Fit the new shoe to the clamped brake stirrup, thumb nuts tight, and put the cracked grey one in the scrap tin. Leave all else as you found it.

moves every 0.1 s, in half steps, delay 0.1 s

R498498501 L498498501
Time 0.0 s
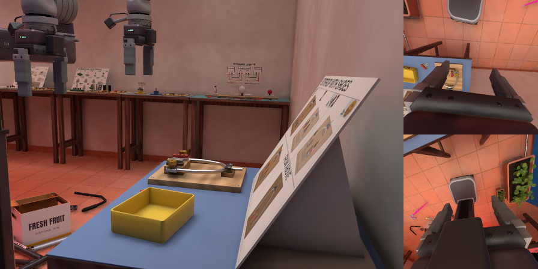C511 R414515444499600500468500405094e391392449 L458503506500600500531500595094e423388524

B505499500
B516498500
B531496500
B543494500
B550493500
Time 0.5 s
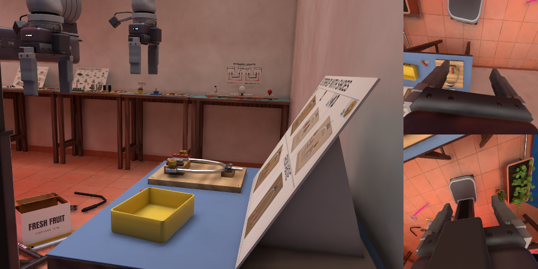C511 R423515440500600500468500405094e402392444 L467502501501600499531500595094e433389519

B550494500
B544494500
B532496500
B517498500
hold
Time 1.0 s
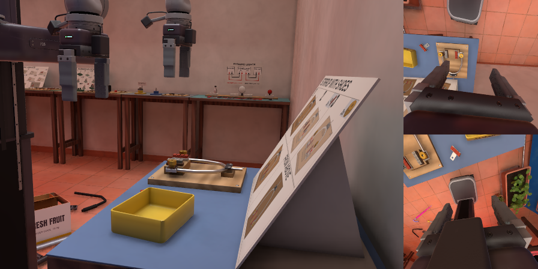C511 R443515430499600500468500405094e419392436 L487503492500600500531500595094e450388511

hold
hold
hold
hold
hold
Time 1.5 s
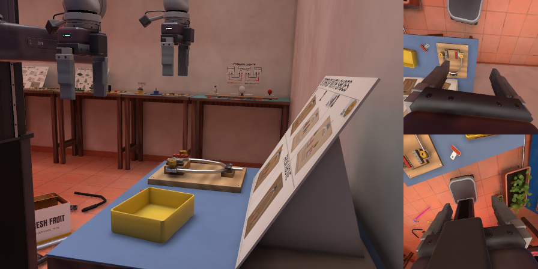C511 R442515431499600500468500405094e419392435 L485503492500600500531500595094e451389511

hold
hold
hold
hold
R509508489500500500462 L499512487500514500460
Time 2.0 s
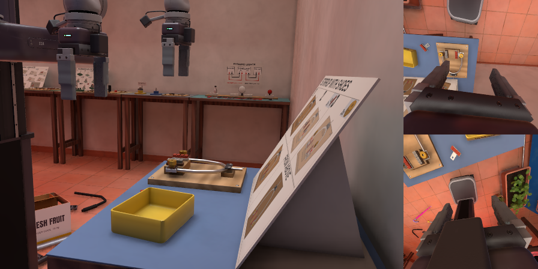C511 R442515431499600500468500405094e419392435 L485503492500600500531500595094e451388511

R520518474499500498500 L502526472501532502460
R532530458 L502544453501552502460
R543540446 L500558439500568500478
R548546436 L500566431497578500500
R550548435 L500568428497582500500
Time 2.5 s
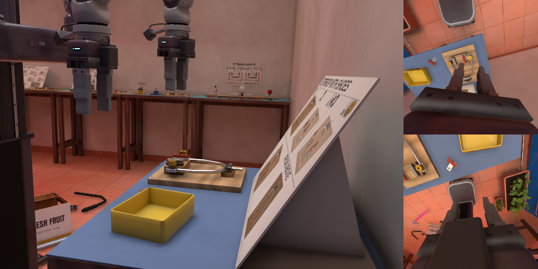C511 R451524419499600500468500405056e428401427 L486515479499600501573500569031e457399500

R551548434 L499568426497584500500
R551548434 L499570426497586500500
R549544438 L500570428497584500500
R546540443 L500572431497584500500
R535532456 L501574441496580498500
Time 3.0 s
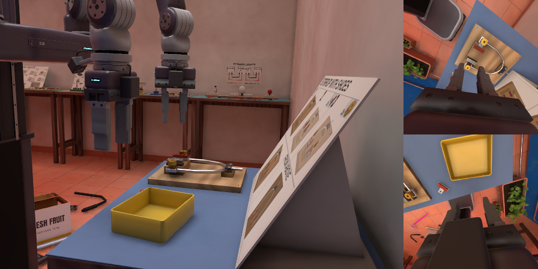C511 R465536403499600501468500405056e438416416 L486534460499600501600501499031e460418484

R525520470 L500574455496574498500
R512508487 L497562476499554498500
R503500497 L498544494499534498500
L498522501
hold
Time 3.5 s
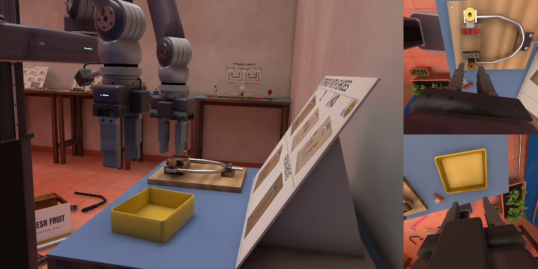C511 R468540398500600500468500405056e439420413 L486548454500600501591501458031e462431479

hold
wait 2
L498498504500502500500
R498496504
L497498505
hold
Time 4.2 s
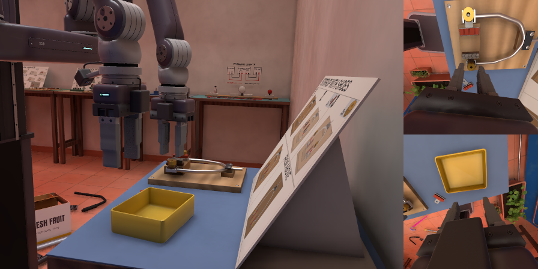C511 R468539399500600500468500405056e439420414 L486548454500600501591500458031e462431479

hold
hold
L500506500
L502514499499500498500
L502518499
L501514502
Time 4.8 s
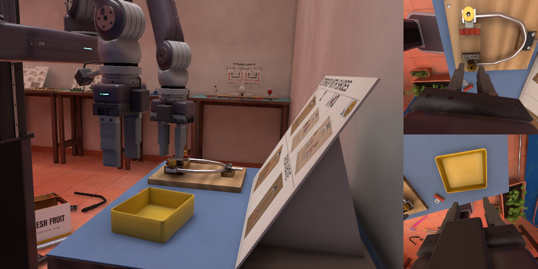C511 R468539399500600500468500405056e439420414 L487550454500600500591500458031e462433478

L500508503
hold
hold
L498498501
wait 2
L498498501500500500468
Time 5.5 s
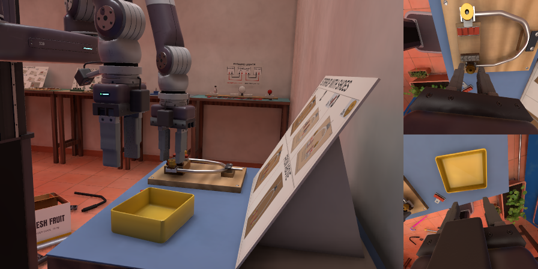C511 R468539399500600500468500405056e439420414 L487552453500600500591500458031e462435478

hold
hold
hold
L498498501500492500500
L498498501500454500500
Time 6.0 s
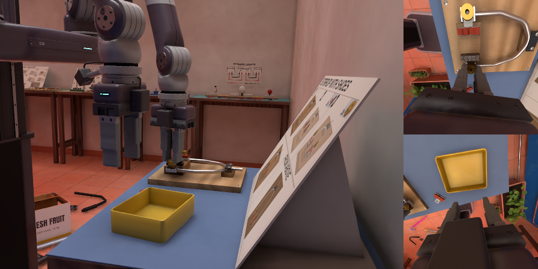C511 R468539399500600500468500405056e439420414 L487552453500600500591500459019e462435478

L498498501499412498500
L498498501499392498500
L498498501500388500500
L498498501500388500500
L498498501500388500500
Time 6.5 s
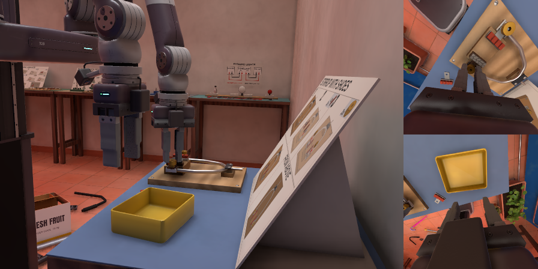C511 R468539399500600500468500405056e439420414 L487552453500600500588500548019e462435478

L498498501500388500500
L498498501500388500500
L498498501499388498500
L498498501500388500500
L498498501500386500500
